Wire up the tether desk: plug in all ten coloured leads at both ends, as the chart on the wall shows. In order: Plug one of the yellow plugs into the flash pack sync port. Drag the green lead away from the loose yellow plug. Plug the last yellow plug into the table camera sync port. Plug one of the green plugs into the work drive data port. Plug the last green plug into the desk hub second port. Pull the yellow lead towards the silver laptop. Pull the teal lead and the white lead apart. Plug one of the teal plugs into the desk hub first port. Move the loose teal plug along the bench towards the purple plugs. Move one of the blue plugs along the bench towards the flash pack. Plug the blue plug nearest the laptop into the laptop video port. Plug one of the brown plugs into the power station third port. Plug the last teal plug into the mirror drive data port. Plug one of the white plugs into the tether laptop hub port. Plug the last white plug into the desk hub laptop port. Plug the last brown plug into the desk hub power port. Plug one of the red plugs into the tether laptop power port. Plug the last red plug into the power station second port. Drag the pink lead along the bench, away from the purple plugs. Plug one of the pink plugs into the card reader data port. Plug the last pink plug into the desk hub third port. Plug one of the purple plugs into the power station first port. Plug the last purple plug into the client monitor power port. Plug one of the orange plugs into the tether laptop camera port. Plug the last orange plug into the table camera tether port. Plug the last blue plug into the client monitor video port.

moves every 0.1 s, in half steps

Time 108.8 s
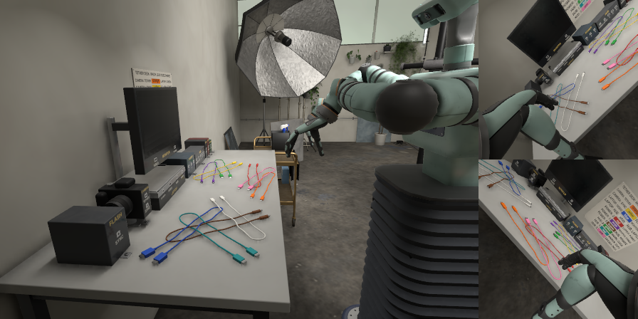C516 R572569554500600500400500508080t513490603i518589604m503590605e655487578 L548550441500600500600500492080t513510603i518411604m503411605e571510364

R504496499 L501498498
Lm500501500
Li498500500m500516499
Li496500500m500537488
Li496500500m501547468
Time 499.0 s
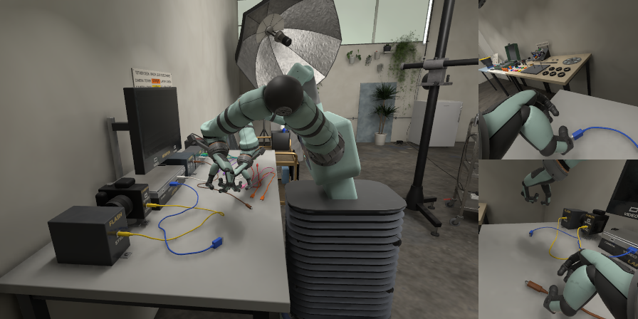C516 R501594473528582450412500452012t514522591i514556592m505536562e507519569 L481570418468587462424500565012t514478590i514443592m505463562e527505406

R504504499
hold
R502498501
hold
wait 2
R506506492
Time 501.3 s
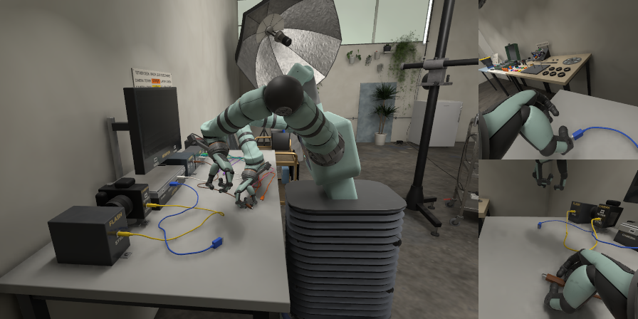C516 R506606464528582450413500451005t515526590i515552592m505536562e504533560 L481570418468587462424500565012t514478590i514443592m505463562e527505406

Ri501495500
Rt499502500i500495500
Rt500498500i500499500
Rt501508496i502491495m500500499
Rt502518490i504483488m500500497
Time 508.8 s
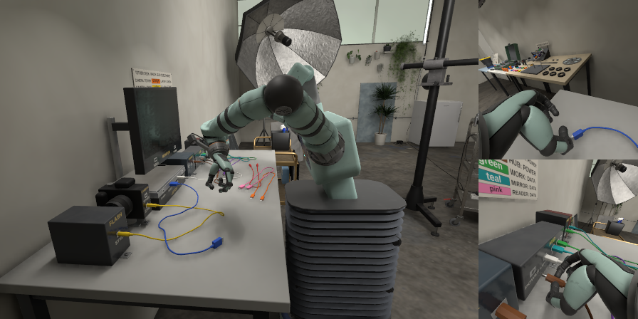C516 R449595586442581507513500599002t515528590i517546592m505538552e515517599 L481570418468587462424500565012t514478590i514443592m505463562e527505406

R492496500499506490500
R490494501499506488500
R492496500497506488500
R494496502497504490500t503512494
R494496502499502496500t503511494
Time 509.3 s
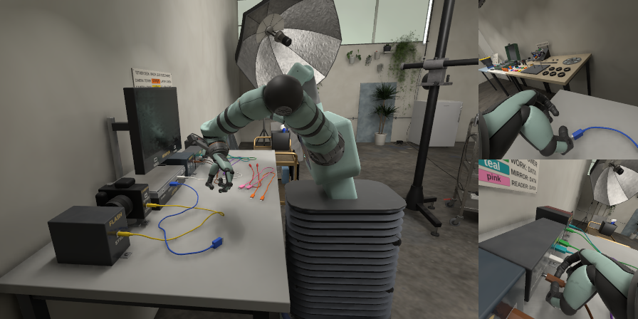C516 R446595586451587509518500598002t515528590i517546592m505538552e513518597 L481570418468587462424500565012t514478590i514443592m505463562e527505406

R494496502500502500500
R495496503t502511495
R494498502
R492496500500504500500t502512494
R492496500500506500500i501489492
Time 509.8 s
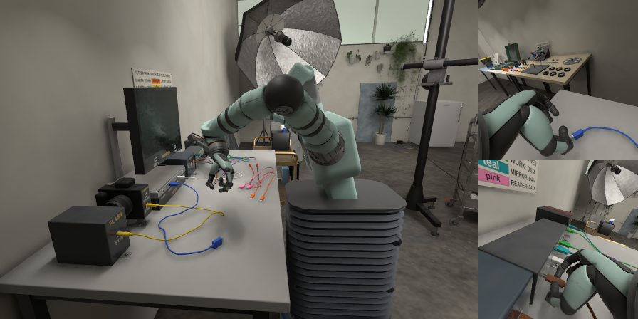C516 R445595586452587510521500598002t515528590i517546592m505538552e512519595 L482570418468587462424500565012t514478590i514443592m505463562e527505406

Rt503515492i502486490
Rt503517491i502485489
R497498503t504519489i504483488
Rt504521487i504482486
Rt504523485i505480484
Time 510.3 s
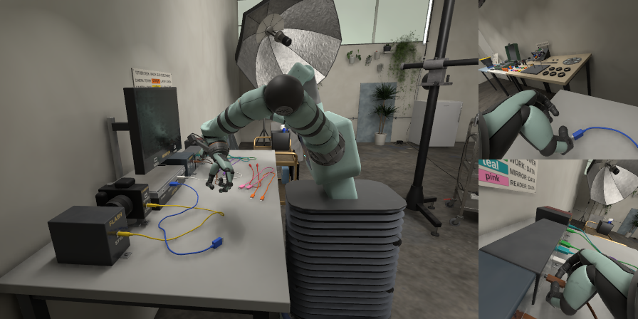C516 R444595585452587510521500598001t515528590i516546591m505538552e512520595 L482570418468587462424500565012t514478590i514443592m505463562e527505406

hold
R495498505501498502500
R493498506501494502500t505523485i505480483
R491496505
R489496505499502502500
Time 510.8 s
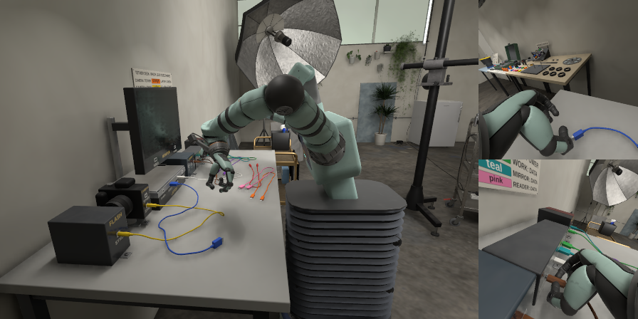C516 R444595586451586510519500598001t514529590i516546592m505538552e512520595 L482570418468587462424500565012t514478590i514443592m505463562e527505406

R486498504499504502500
R486498504501504502500
R486498504501502502500
R488496503501500504500
Rt505522485
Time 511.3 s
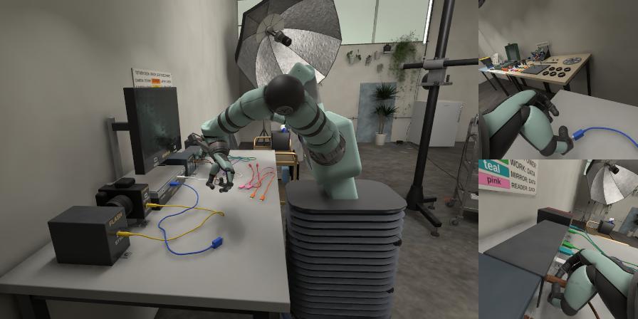C516 R442595586449585511521500598001t513529590i516547592m505538552e511521594 L482570418468587462424500565012t514478590i514443592m505463562e526505406

hold
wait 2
R495496503t504517490i504483488
R497496503t501506497i501493496
R501496502t500499500i500501500
R502498501t500499500
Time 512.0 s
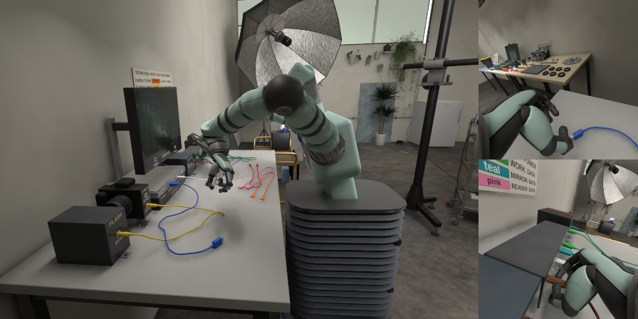C516 R442595586449585511521500598002t511528590i515547592m505538552e511520594 L481570418468587462424500565012t514478590i514443592m505463562e526505406

R504496501t501498500i500502500
R507494502t501498500i500502500
R516484500t501494501i499507500m500499502
R531472498t501494501m500499505
R553458496500506500500t501497501m500498506
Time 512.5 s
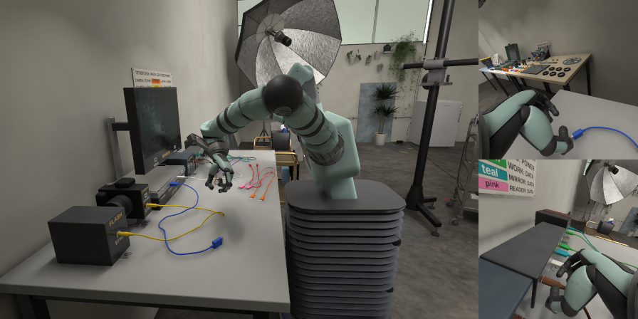C516 R445592586449585511521500598011t513522591i515554592m505537554e513517596 L481570418468587462424500565012t514478590i514443592m505463562e527505406

R573450493501516502500t502501500m500499506
R576460490501526504500m500500505
R572478489501532504500
R567492488501536504500m500500502
R567496488503538503500
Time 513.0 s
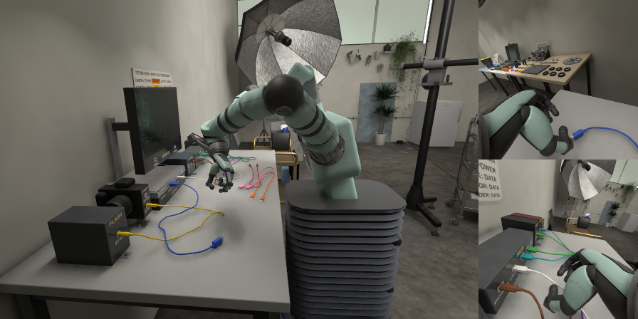C516 R465584583449583524544501590010t514523591i514556592m505537561e518508595 L481570418468587462424500565012t514478590i514443592m505463562e527505406

R568498490503538503500
R570498490503538503500
R569498488503538503500
R567500488503538503500
R568500490504538501500
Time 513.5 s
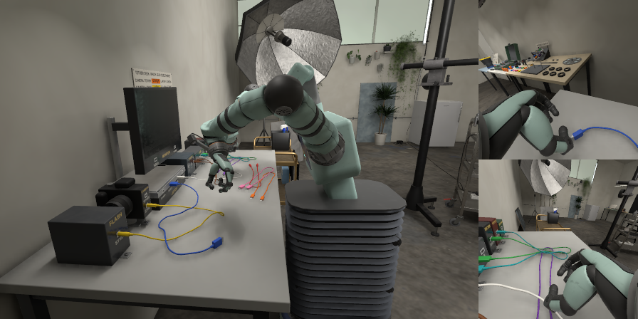C516 R484584580457580543572501569010t514523590i514556592m505536562e517508593 L481570418468587462424500565012t514478590i514443592m505463562e527505406

R566500491504538501500
R565500489505538503500
R568500490505538503500
R568502492504536501500
R567508494504536501500
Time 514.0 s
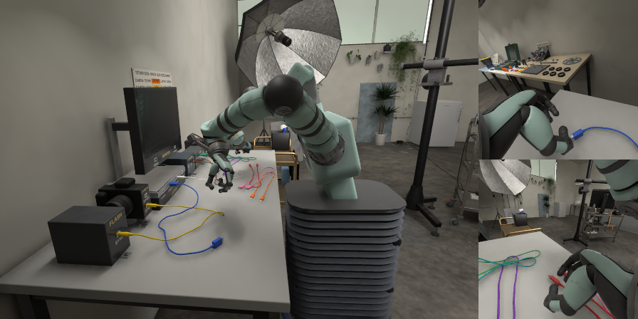C516 R502584577473576558591501541010t514523590i514556592m505536562e516511595 L481570418468587462424500565012t514478590i514443592m505463562e527505406

R562518500504538501500
R554530508504536501500
R532536518502526499500
R510536522502514499500
R500526516
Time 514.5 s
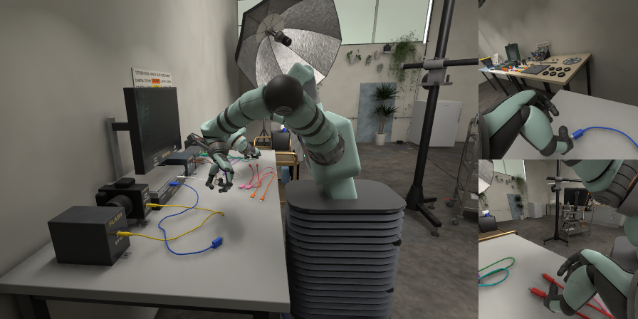C516 R513593580489574566599501516010t514523590i514556592m505536562e514522602 L481570418468587462424500565012t514478590i514443592m505463562e527505406

R500514508
R501504504
R503500503
hold
hold
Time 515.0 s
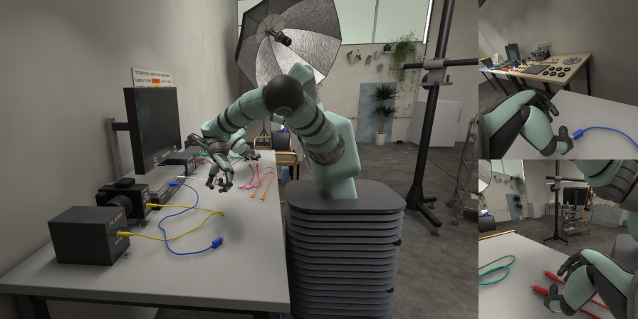C516 R513595582489574566599501516010t514523590i514556592m505536562e514523603 L481570418468587462424500565012t514478590i514443592m505463562e527505406

hold
R498514515498502499500t500499500i500501500
R491530529
R491534536500502500500
R492532533
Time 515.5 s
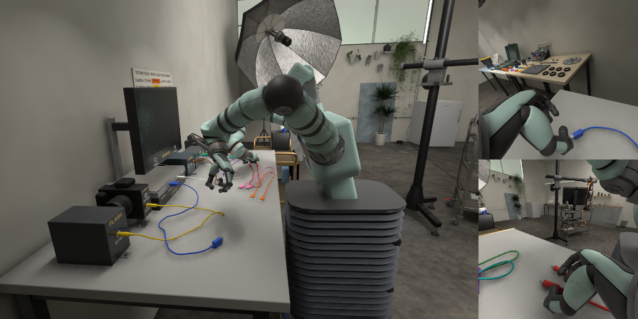C516 R511602588491574566599500514011t514522590i514556592m505536562e514526605 L481570418468587462424500565012t514478590i514443592m505463562e527505406

R497528519
R502522506
R502512499
R502504499
hold
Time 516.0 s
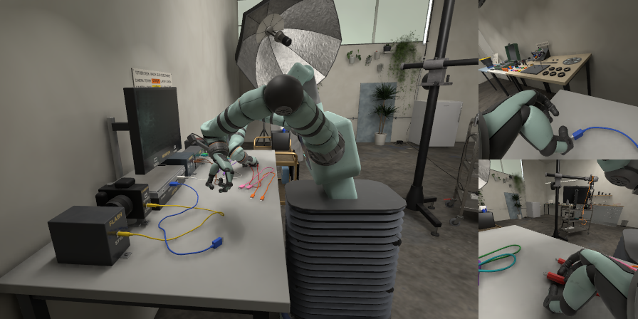C516 R511606589491574566599500514011t514522590i515556592m505536562e514530606 L481570418468587462424500565012t514478590i514443592m505463562e527505406

Rm500500501
Ri500501500
Rm500501501
hold
R502500501m500501501
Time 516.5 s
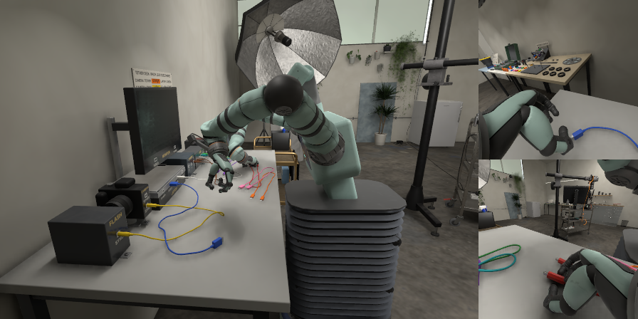C516 R511606589491574566599500514012t515522590i515557592m505537562e514530606 L481570418468587462424500565012t514478590i514443592m505463562e527505406

Ri499501500
Rt499499500m500500502
Rt499501500i499499500
Rt500505500i501496500m500500501
hold
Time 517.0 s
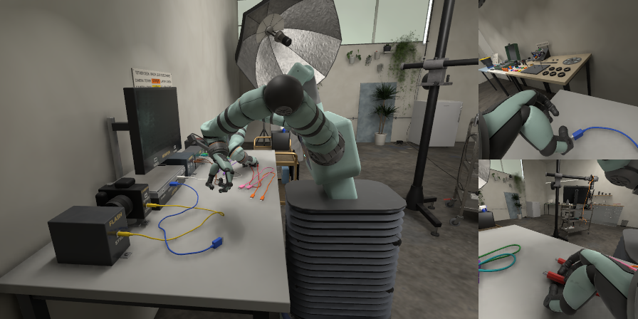C516 R511606589491575566599500514008t515524590i515555591m505537562e514530606 L481570418468587462424500565012t514478590i514443592m505463562e527505406

Ri501495500
Ri500495500
Ri499501500
Rt499501500
Rt500502500
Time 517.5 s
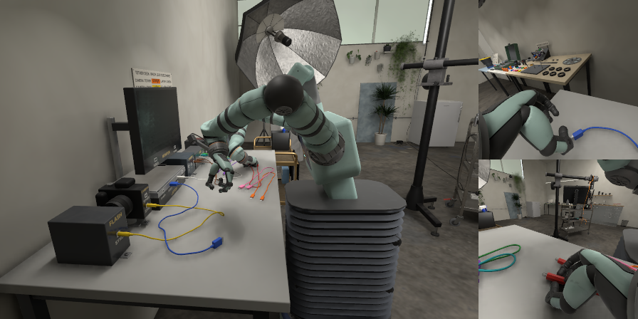C516 R511606589491575566599500514004t515528590i515553591m505536562e514530606 L481570418468587462424500565012t514478590i514443592m505463562e527505406

Rt500503500
Rt500503500
Rt500503500
Rt500503500
Rt500504497i501495498m500500499
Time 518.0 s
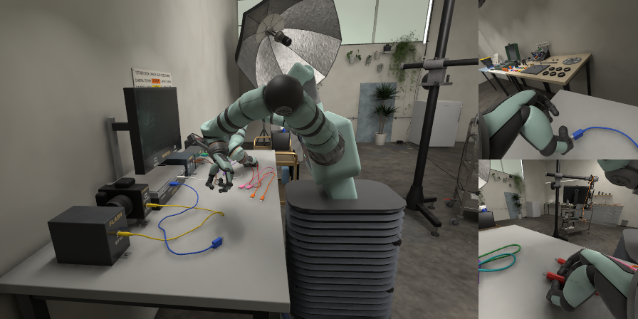C516 R511606589491575566599500514001t515531591i515554591m505537562e514530606 L481570418468587462424500565012t514478590i514443592m505463562e527505406

Rt501512492i503486493m500500498
Rt503519486i505480487m500500497
Rt503520486i504480487m500500497
hold
Rt503520486m500500497
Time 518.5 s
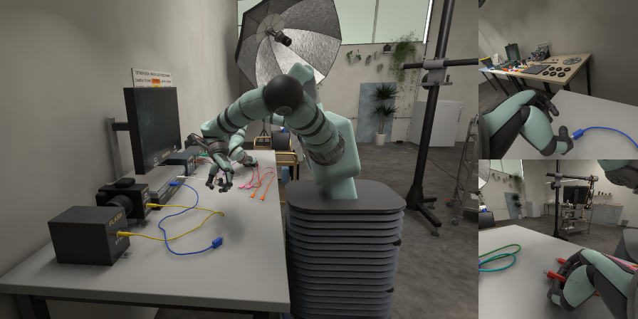C516 R511606589491574566599500514000t516533589i515550590m505537558e514530606 L481570418468587462424500565012t514478590i514443592m505463562e527505406

hold
Rt503521485i505480486m500500497
R502490501
R502476501
R502454501498492501500m500500498
R502432499498480501500
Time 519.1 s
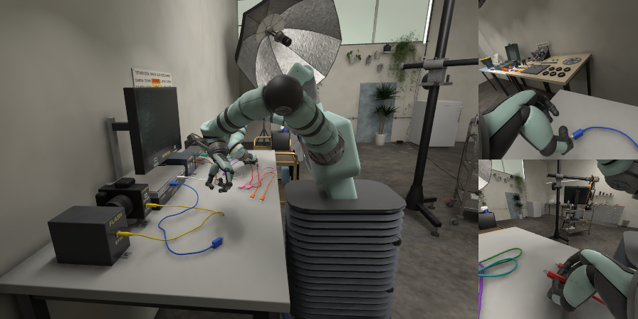C516 R511601589489575565599500517000t516533589i515551590m505537554e515526607 L481570418468587462424500565012t514478590i514443592m505463562e527505406

R500430494500474500500
R496440485499470498500
R489454474498468499500
R482466465498468499500
R479478460498466499500
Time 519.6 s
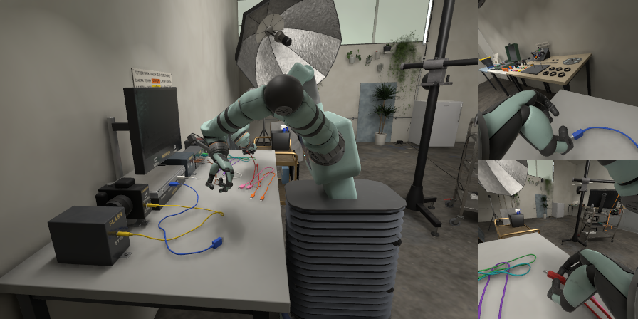C516 R507587583471576558590500544000t516533589i515550590m505537553e518512600 L481570418468587462424500565012t514478590i514443592m505463562e527505406

R478486458498466499500
R478492456498468499500
R477494454498468499500
R475496455498466499500
R476496457498466499500
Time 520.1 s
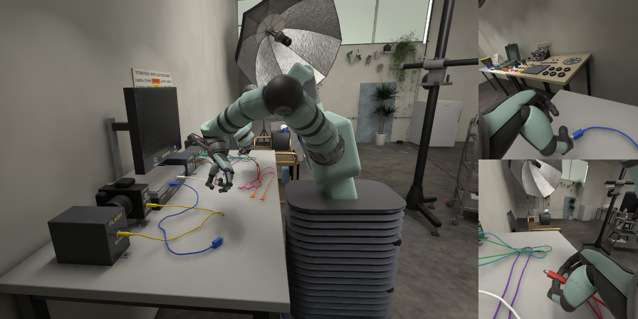C516 R500585570456578544571500571000t516533589i515550590m505537553e515508588 L481570418468587462424500565012t514478590i514443592m505463562e527505406

R476496457498466499500
R476496457498466499500e495498472
R476496457498466499500
R476496457498466499500
R476494457498466499500
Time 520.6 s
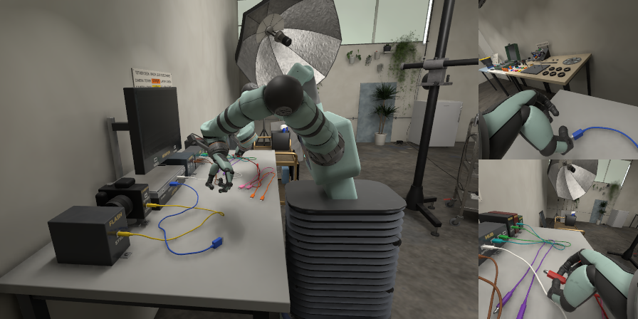C516 R492585557446580527544500590000t516533589i515550590m505537553e514506579 L481570418468587462424500565012t514478590i514443592m505463562e527505406

R476494457499466496500
R476496457499466496500
R474496457498466499500
R477496463498472499500
R484496471498480501500
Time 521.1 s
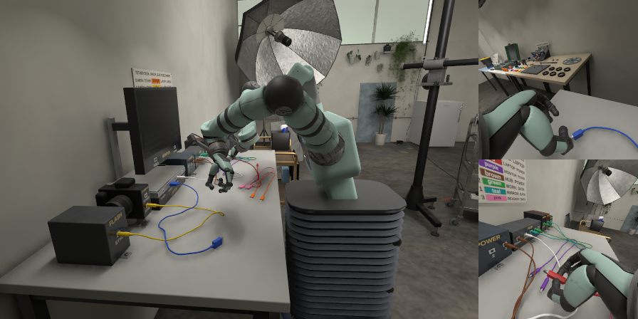C516 R484584544443582509515500599000t516533589i515551590m505537553e515505572 L481570418468587462424500565012t514478590i514443592m505463562e527505406

R491496484498488501500
R498496494
hold
hold
hold
B503506500
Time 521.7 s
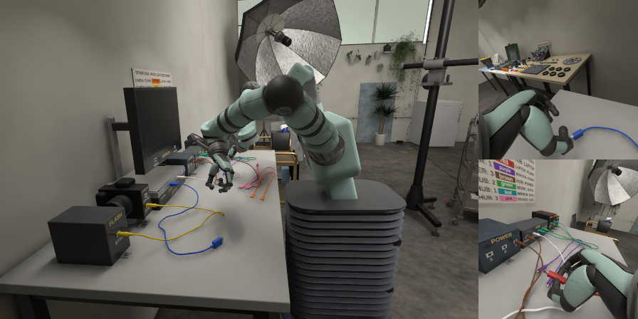C516 R482584542442582505510500600000t516533589i515551590m505537553e515505571 L481570418468587462424500565012t514478590i514443592m505463562e527505406

B509518500
B515531500
B518539500
B519540500
B516533500
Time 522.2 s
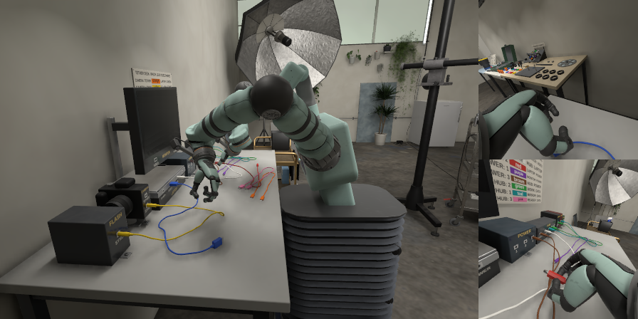C516 R472584525443582505510500600000t516533589i515551590m505537553e505505556 L471571401468587462424500565012t514478590i514443592m505463562e517505390

B509519500
hold
hold
hold
hold
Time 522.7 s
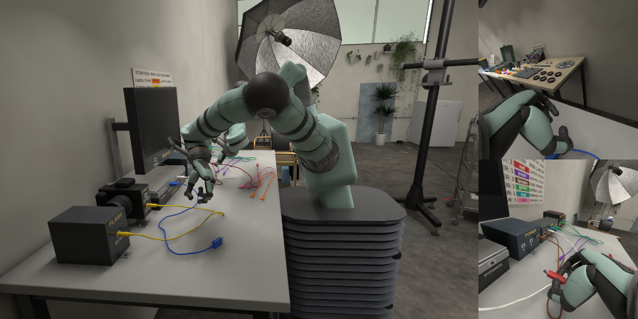C516 R471584523442581505510501600000t516533589i515551590m505537553e503504552 L470569399467586462424500565012t514478590i514443592m505463562e514504386

hold
hold
hold
hold
hold
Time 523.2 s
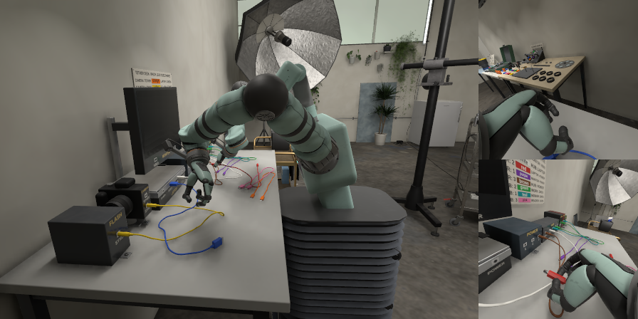C516 R470584522442582505510501600000t516533589i515551590m505537553e503505551 L469570398468587462424500565012t514478590i514443592m505463562e514505386

hold
R484504502
R464510506
R446516508
R432520510
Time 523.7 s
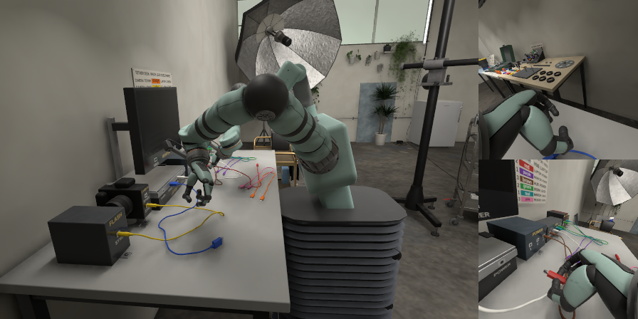C516 R463587522443582505510500600000t516533589i515551590m505537553e501507551 L469570398468587462424500565012t514478590i514443592m505463562e514505386

R426522510
R428522509
R444516507
R462510506
R478504504
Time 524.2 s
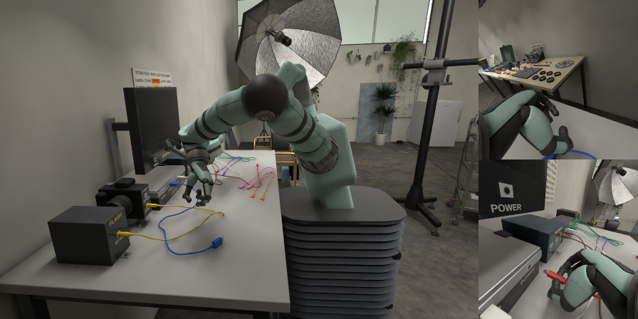C516 R445593524443582506510500599000t516533589i515551590m505537553e497515550 L469570398468587462424500565012t514478590i514443592m505463562e515505386

R490500503
R497498503
R501498502
hold
hold
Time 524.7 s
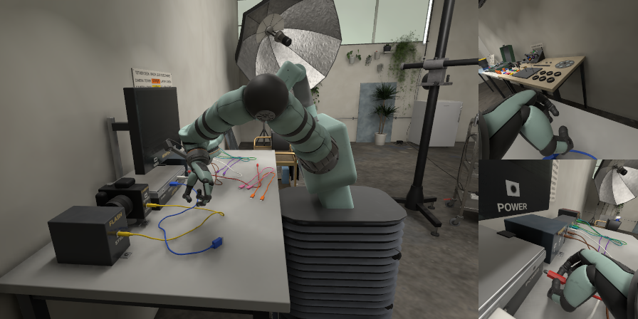C516 R443593525442582505510500600000t516533589i515551590m505537553e496516550 L469570398468587462424500565012t514478590i514443592m505463562e515505386

R502498501
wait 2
R494496502501498498500
R488496503500496494500
R488498503500496494500
R488498503500496494500
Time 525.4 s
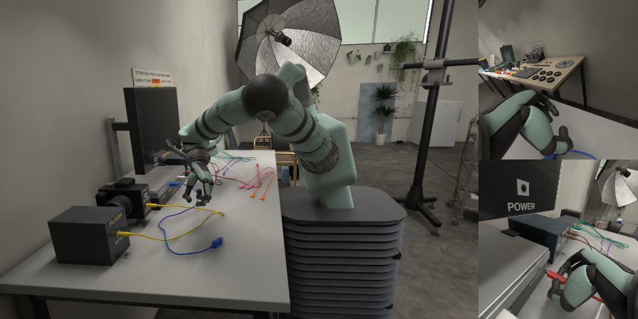C516 R441593525445584504507500600000t516533589i515551590m505537553e496517550 L469570398468587462424500565012t514478590i514443592m505463562e514505386

R490496503
R494496502
R495496503
R495496503
R492496502500504500500
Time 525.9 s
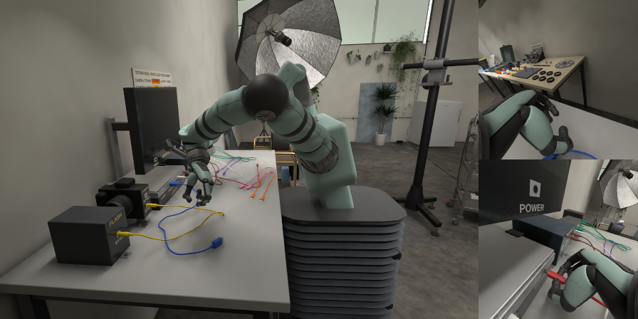C516 R439593525447585504506499600000t515533589i515551590m505537553e496517550 L469570398468587462424500565012t514478590i514443592m505463562e515505386

R492496500500506500500
hold
hold
hold
hold
